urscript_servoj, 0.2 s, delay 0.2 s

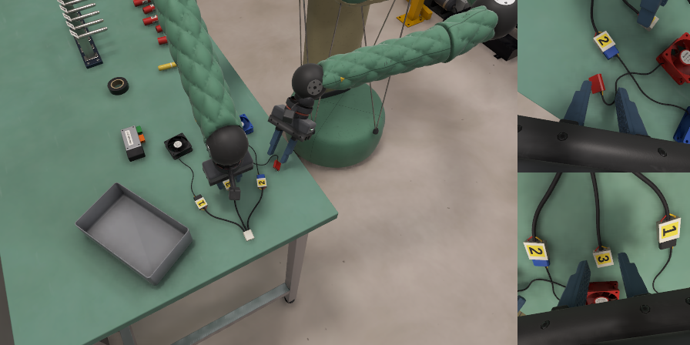R joints -44 120 11 88 116 -68 -2, 685 -720 882, -20 -2 -98, 12 -99 0, 38. L joints 82 -18 -96 74 59 -56 44, 650 -572 884, 31 -50 -81, -85 -53 0, 33. Torso joints 637. Camera 1213 -788 1720, -53 15 -84, 32 95 -3
servoj([-0.7699, 2.0964, 0.1913, 1.5377, 2.0249, -1.1793, -0.0299]) # right
rq_move(167) # right
servoj([1.4316, -0.3185, -1.6765, 1.2974, 1.0263, -0.9785, 0.7671]) # left
rq_move(179) # left
set_torso([0.637])

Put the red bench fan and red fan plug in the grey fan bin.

servoj([-0.5290, 1.9722, 0.0821, 1.6846, 1.8857, -1.1253, 0.1093]) # right
rq_move(74) # right
servoj([1.4944, -0.2172, -1.6416, 1.4718, 1.0461, -1.0381, 0.8191]) # left
set_torso([0.636])
